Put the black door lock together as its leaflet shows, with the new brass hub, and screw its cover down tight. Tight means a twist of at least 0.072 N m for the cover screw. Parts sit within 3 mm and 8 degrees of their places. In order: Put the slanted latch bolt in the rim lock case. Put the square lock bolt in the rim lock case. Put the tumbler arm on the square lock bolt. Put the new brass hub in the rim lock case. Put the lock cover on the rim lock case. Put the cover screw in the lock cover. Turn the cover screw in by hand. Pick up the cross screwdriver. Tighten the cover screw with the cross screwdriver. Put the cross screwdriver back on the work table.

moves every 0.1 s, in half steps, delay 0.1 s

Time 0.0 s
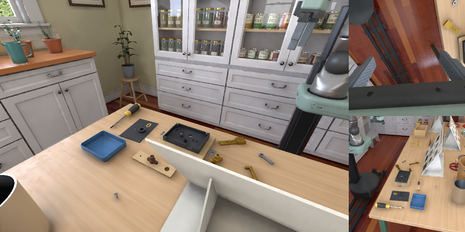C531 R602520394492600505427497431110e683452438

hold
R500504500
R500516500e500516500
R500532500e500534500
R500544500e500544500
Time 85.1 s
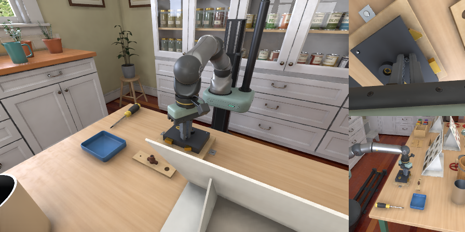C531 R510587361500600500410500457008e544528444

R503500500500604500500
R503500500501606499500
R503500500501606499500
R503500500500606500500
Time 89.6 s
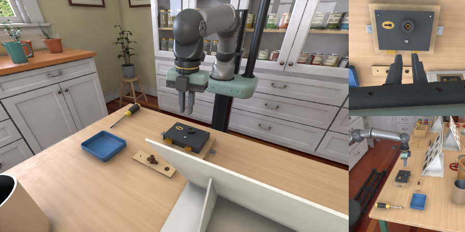C531 R510562361500600500590500457015e555504439

hold
hold
R489502509495500503537
R476506521488500505500
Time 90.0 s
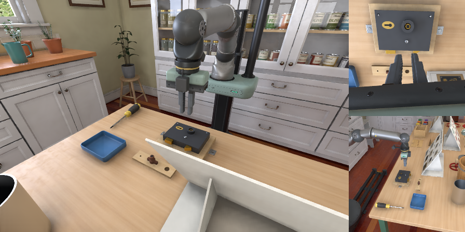C531 R510562361500600500590500457015e555505439

R460510539481500507500
R445518553474500511500
R432520568467500516500
R420522578461500519500
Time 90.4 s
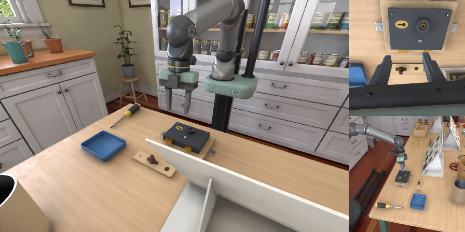C531 R501565368494599486590499457052e560490447

R413524583459500519500
R414522582459500519500
R426518571464500516500
R438514560471500514500e438478570
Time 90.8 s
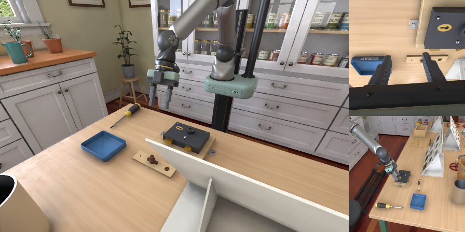C531 R483570386481588457591499458052e554474464

R445514553472500513500e439488566
R451512550477500511500e429494571
R455510545479498511500e425500575
R459508541481498510500e441506560
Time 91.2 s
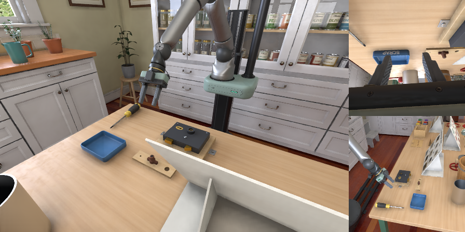C531 R471573398472575440590499457052e539471480

R459508541479500508500e460510536
R449512548474498511500
R429516568466500518500
R425520572461500519500
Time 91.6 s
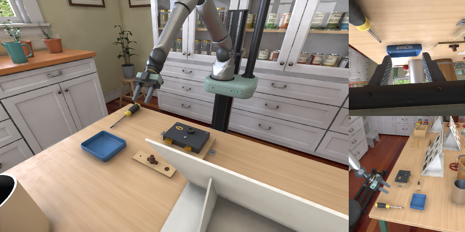C531 R462575408468562429591499458052e529473489

R438526560464500516500
R461530538474500511500
R483530517485500508500
R496522504
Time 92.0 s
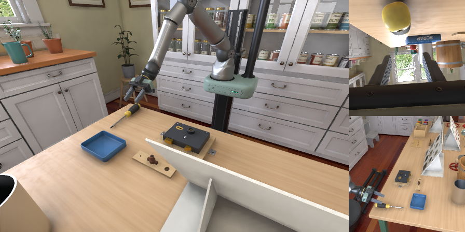C531 R448581421462539416591499458052e516482492

hold
R500502500
hold
hold
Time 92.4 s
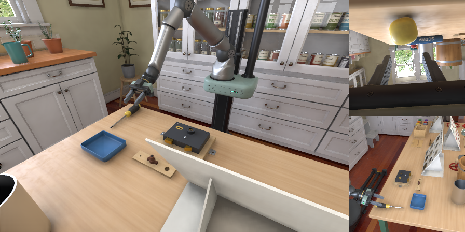C531 R448583422461536415591500458052e514485491

hold
R500514500
R501528499499500501500
R500536497
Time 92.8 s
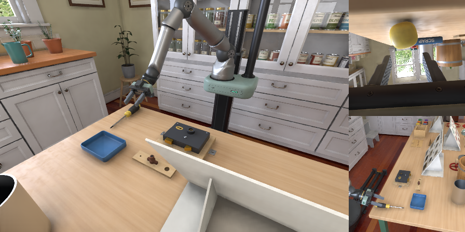C531 R448586422461536415591500458052e513486491

R500536500
R500534500
R500528500
R501516499
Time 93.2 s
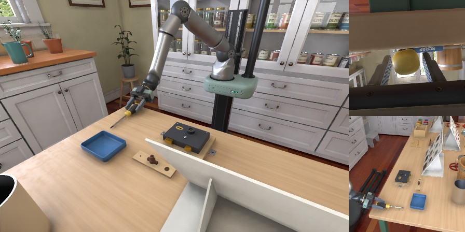C531 R448593421461535415591500458052e510492489

R500504500
hold
R500500500500500500460
R500500500500500500460
R500500500500500500460
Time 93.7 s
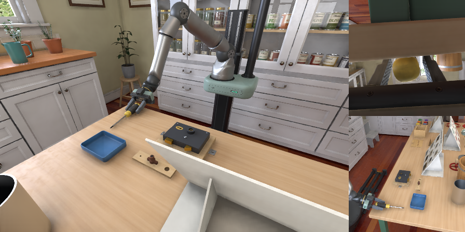C531 R448594421461535415591500458043e509493489

R500500500500500500490
R500500500500500500490
R500500500500500500490
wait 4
R500484500
R500466500503500503500
R501450501512492513500
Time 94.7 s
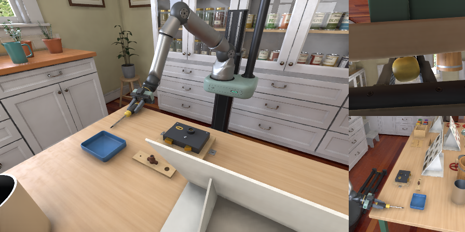C531 R448593421461535415591500458033e509492489

R504446498523484526500
R507442495531478538500
R511442491535472542500
R516446485537470543500
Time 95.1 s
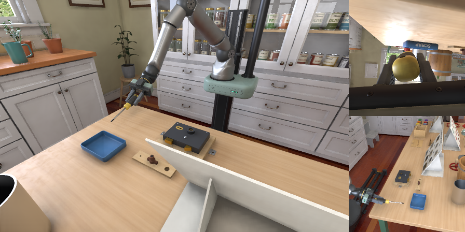C531 R449582421463542417593523470033e518482489

R519450479534468543500
R527454473535466542500
R531458468534466540500
R539464462532464539500
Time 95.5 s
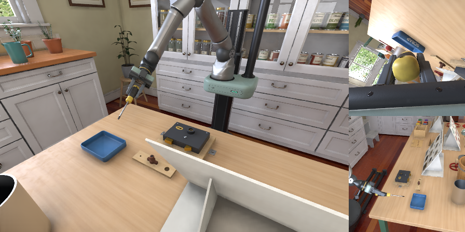C531 R453571417467553422583556503033e529474487

R540470458532462539500
R543472455532460539500
R547472453531458538500
R548472452529456537500
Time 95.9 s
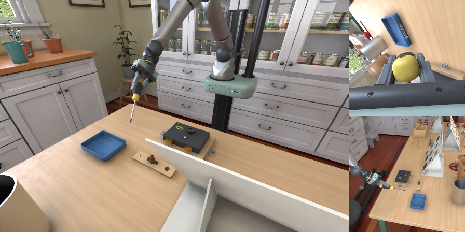C531 R462564408472563427557572540033e538469485

R547472453528454535500
R547474453529454534500
R547474453527454532500
R545474452526452531500
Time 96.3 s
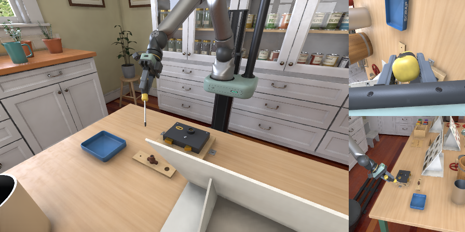C531 R472558397478572434518570569033e546466481

R544472453524450530500
R547472453524448530500
R547472453523448528500
R547474453521446527500
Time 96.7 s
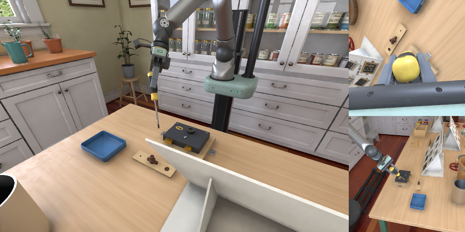C531 R482552387484579441473554580033e553467476

R547474453520444526500
R547472453518444524500
R548472455520444523500
R545472455518444522500
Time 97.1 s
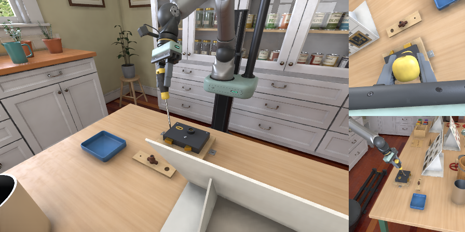C531 R493546376491586449433532567033e555469471

R547476453515442519500
R543480458514440518500
R539488462514440518500
R535500467514440515500
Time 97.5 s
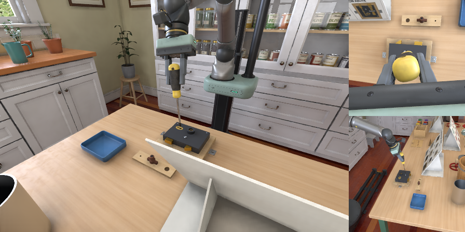C531 R503540367498591459406513533033e555473464

R530510473511440512500e489538464
R519522482509444511500e490534469
R515532489508452509500
R507534495503472505500
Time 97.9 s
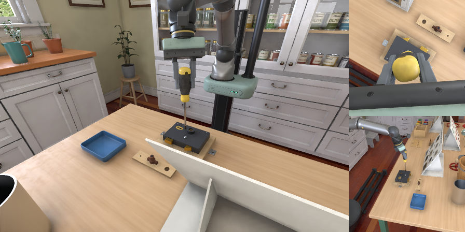C531 R509543361505595468401501489033e553481457

R501532499501490501500
R499518501500496500500
hold
hold
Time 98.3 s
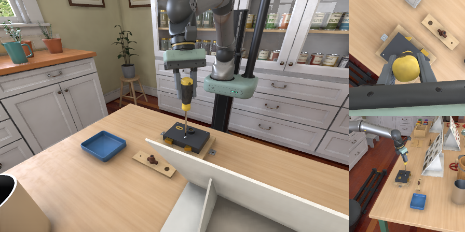C531 R510549360507595471403499475033e551484455

hold
hold
R501502499501500501500
R501506499
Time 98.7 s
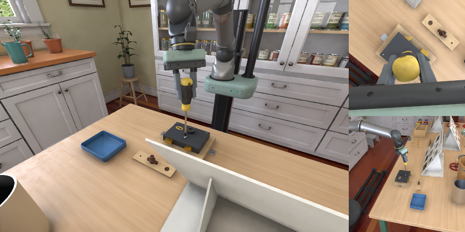C531 R510549360507595470403499475033e551483455

R500510500
R499510501
R500506500
hold
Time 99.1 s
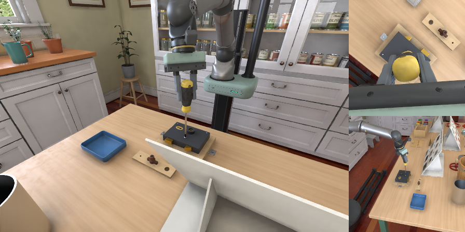C531 R510550360507595471403499475033e551484455

hold
R499504499500514500500
R499504499500530500500
R499504499500546500500
R499504499500560500500
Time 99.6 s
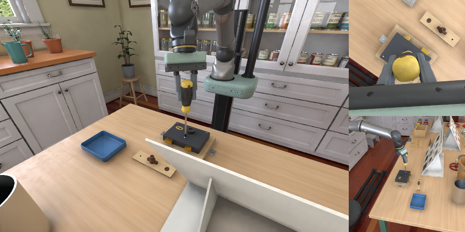C531 R510550360504595471401499486033e553483455

R500502500500566500500
R500502500500566500500
R499502501500566500500
R499502501500566500500
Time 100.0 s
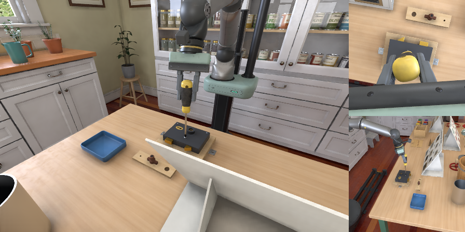C531 R509551360489595472406499533033e561481454

R499502501501568499500
R500502500501568499500
R500502500500566500500
R499502501500566500500
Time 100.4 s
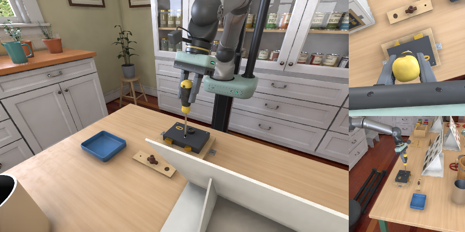C531 R509551360477596481434499575033e568484449

R499502501500566500500
R499502501500566500500
R500502500500566500500
R499502501500564500500
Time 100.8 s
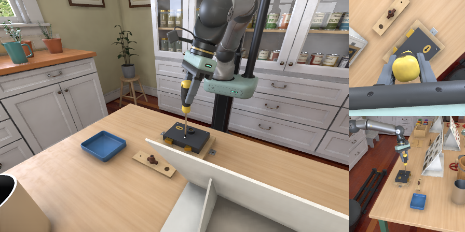C531 R509551361471595494478499598033e571492443

R499502501499552501500
R499502501499536501500
R499502501500524500500
R499502501500518500500
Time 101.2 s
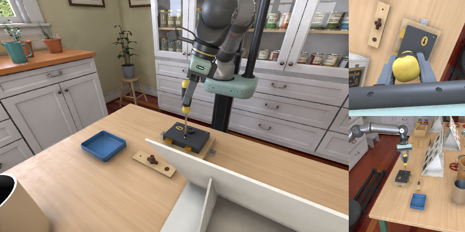C531 R509551361471595506516499599033e568501438

hold
hold
R499486499497504500500
R497468500494506500500
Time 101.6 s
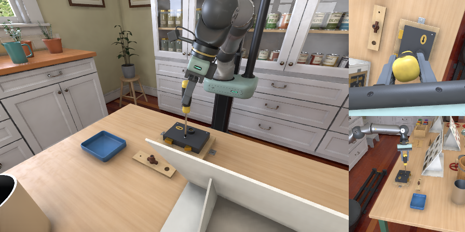C531 R509551361471595507523499597033e566503437

R486452509480518504500
R474440523464530508500e546418541
R461472541455536506500
R442520553456540501500
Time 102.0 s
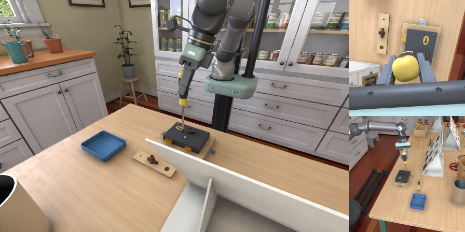C531 R506543363470595498535513593033e570494442

R430532569453542499500
R424540577450542496500
R421548580449542492500
R421546580447540490500
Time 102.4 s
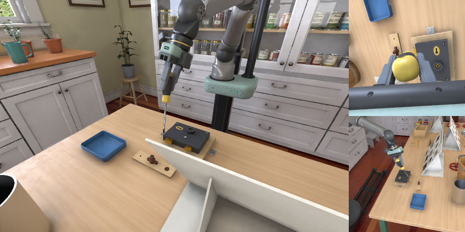C531 R492549377466590474561542567033e575478454

R428542575451536489500
R436536566458530487500
R440532559461526487500e420478560
R445530556462524485500e420488557
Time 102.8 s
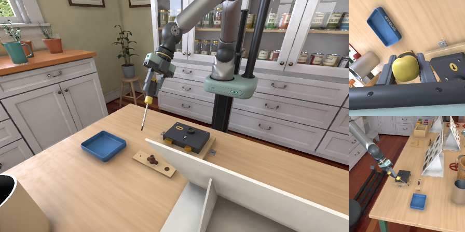C531 R476559393463580452579554529033e562469468

R449528554464522484500e421496556
R448528553464522484500e426504550
R440534562456524480500
R430544569450526475500
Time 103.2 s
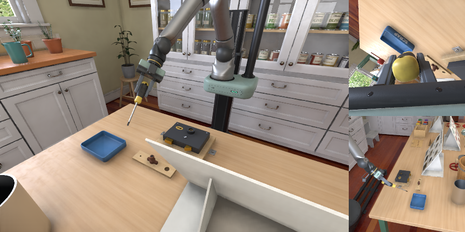C531 R464565405462569438588548499033e545468480

R432554565445526472500
R445564553444524469500
R464570535450518472500
R480570520459514477500
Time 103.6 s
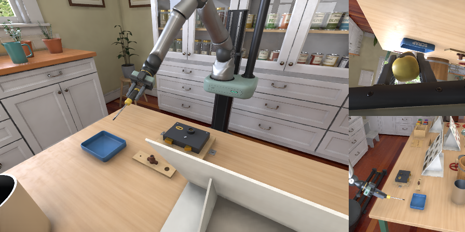C531 R451577419461549422592522467033e527478482

R492560506472508483500
R499546501485504490500
R500536500
R501528499499500499500
